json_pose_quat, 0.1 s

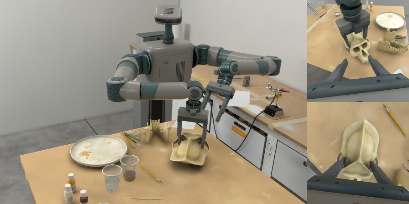R 649 -212 69, 0 0 -100, -69 -72 0, 97. L 594 -80 152, 26 -59 -77, -91 -41 0, 83. Camera 1830 -1050 912, -80 43 -41, 47 88 2
{"right": {"position": [0.649, -0.212, 0.069], "rotation": [0.000, 0.927, -0.374, 0.000], "gripper": 0.097}, "left": {"position": [0.594, -0.080, 0.152], "rotation": [0.187, 0.789, -0.510, 0.286], "gripper": 0.083}}

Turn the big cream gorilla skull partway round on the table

{"right": {"position": [0.650, -0.210, 0.068], "rotation": [0.000, 0.877, -0.481, 0.000], "gripper": 0.093}}
